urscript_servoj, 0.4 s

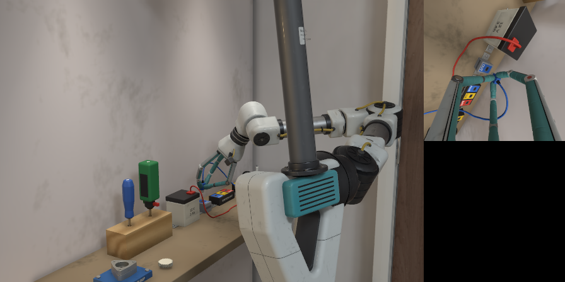R joints 127 71 -114 132 71 -58 49, 641 -250 87, 57 20 -80, 77 23 60, 8, tips 0 -5 195, 12 4 197, -12 4 197. Torso joints 229. Base. Camera -611 755 590, 75 -62 -22, -64 -77 -2
servoj([2.2093, 1.2448, -1.9938, 2.2955, 1.2410, -1.0209, 0.8629])
rq_move(244)
set_thumb([0.000, -0.005, 0.195])
set_index([0.012, 0.004, 0.197])
set_middle([-0.012, 0.004, 0.197])
set_torso([0.229])
set_base([0.000, 0.000, 0.0000])

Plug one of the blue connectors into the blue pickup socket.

servoj([2.1646, 1.2500, -2.0091, 2.3018, 1.1708, -0.9898, 0.8732])
rq_move(224)
set_thumb([0.000, 0.002, 0.193])
set_index([-0.024, -0.006, 0.180])
set_middle([0.025, -0.006, 0.179])
